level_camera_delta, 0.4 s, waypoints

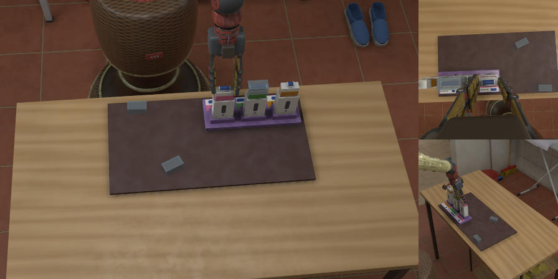R 97 1440 1017, 3 97 -26, -99 0 -10, 48. Camera 2442, 3 86 51, 100 -4 0

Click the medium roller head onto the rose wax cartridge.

R499501500501500501515
